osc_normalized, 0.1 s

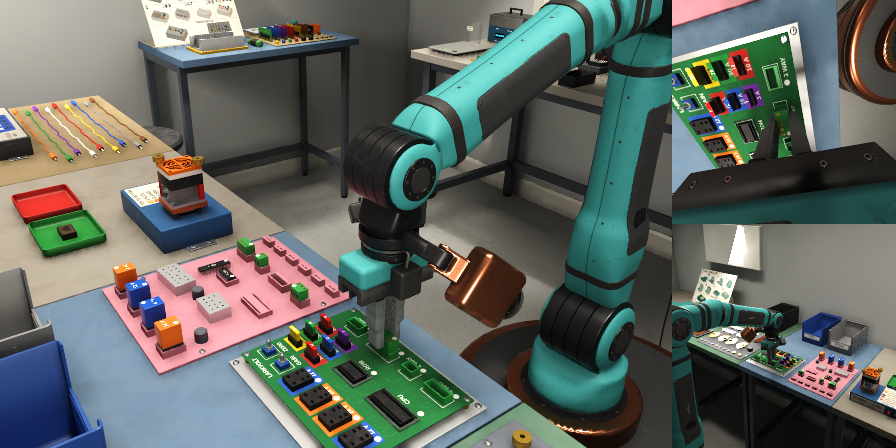R 562 170 37, 0 0 -100, -96 -26 0, 16. Camera 838 751 512, -30 -84 -45, -94 34 0

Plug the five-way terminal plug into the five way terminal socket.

[0.003, 0.000, 0.001, 0.002, 0.005, 0.001, 0.54]
